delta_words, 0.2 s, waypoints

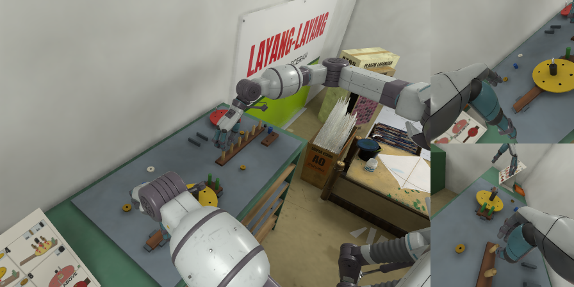R 96 745 927, -3 100 -3, -74 -5 -67, 23, tips 21 36 153, 34 80 154, 9 80 154. L -134 676 481, 1 100 0, 65 0 -76, 119, tips 21 14 152, 34 -129 154, 9 -130 155. Base. Camera 1677, 4 63 78, 100 -7 0

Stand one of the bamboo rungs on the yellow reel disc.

R down 10 close 1t500501500i500500500m500500500 L left 1 down 1 tipaway 0t500500500i499499500m500500500 B500500500
